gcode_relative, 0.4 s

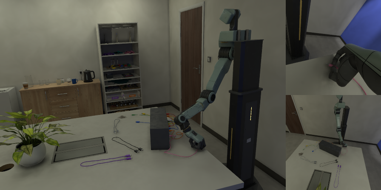R -114 474 748, 4 -7 -100, -88 -47 0, 0, tips 22 44 128, 27 65 130, 8 53 77, -13 50 69. Base. Camera -1240 1452 1574, 87 -42 -26, -45 -89 -5

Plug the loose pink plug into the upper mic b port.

G91 G1 X-0.2 Y0.4 Z9.8
M100 (middle) 0.0 0.5 -1.2
M100 (ring) 0.0 1.6 -0.2
